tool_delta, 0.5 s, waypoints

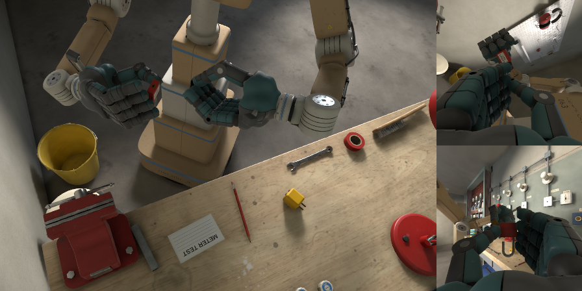R -94 568 462, 87 -40 -28, -31 1 -95, 33, tips 0 -33 180, 43 26 183, 14 26 183, -14 26 183, -43 26 183. L 34 547 470, -91 20 37, -1 -88 47, 0, tips 0 13 180, 43 -6 183, 14 -7 184, -14 -7 184, -43 -6 183. Camera 1707, 11 86 50, 99 -13 0

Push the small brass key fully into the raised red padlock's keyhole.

R500500500500500500486t500523493i500488496m500486495r500486495l500488496 L507550537473514448501t500476487i500512495m500512495r500512495l500512495
